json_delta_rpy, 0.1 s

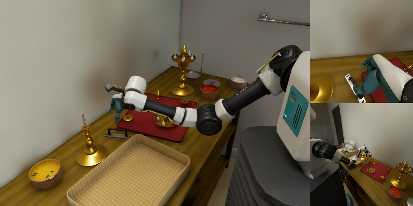R 648 -354 110, 32 17 -93, 41 -91 -3, 41, tips 15 8 124, 15 85 126, 6 43 74, -10 40 66, -21 40 60. Base. Camera 423 505 728, 4 -84 -54, -100 -3 -2

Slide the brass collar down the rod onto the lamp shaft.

{"arm": {"position": {"x": -9.1, "y": -17.2, "z": -8.6}, "rotation": {"roll": -0.2, "pitch": 0.4, "yaw": -3.7}}}
